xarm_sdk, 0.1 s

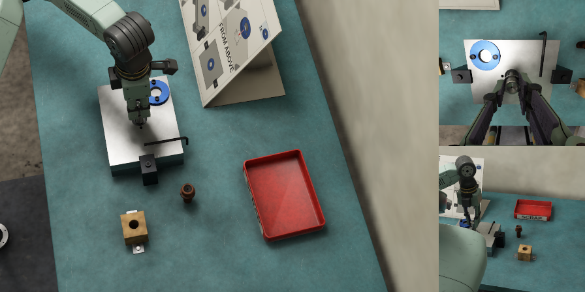R 598 13 119, 0 0 -100, 0 -100 0, 24. Base. Camera 552 -738 1443, 13 42 -90, 98 -21 4
arm.set_servo_cartesian([597.7, 13.0, 118.7, 179.9, -0.1, -0.1])
arm.set_gripper_position(167)
base.move(0.0, 0.0, 0.0)

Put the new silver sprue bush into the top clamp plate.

arm.set_servo_cartesian([597.7, 13.0, 114.7, 179.9, 0.0, -0.2])
arm.set_gripper_position(98)
